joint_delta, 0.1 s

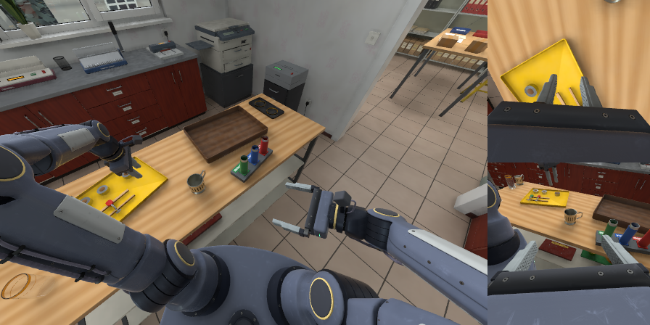R joints 5 -14 -7 148 63 55 43, 270 -75 242, 31 88 -36, 95 -29 12, 110. L joints 47 8 8 99 -12 54 -92, 365 487 161, 17 -1 -99, -83 -54 -14, 39. Torso joints 437. Base. Camera 46 12 686, 63 9 -78, 15 -99 0

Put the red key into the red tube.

R500499501500500500502500 L589566511394513595268503 B500500500
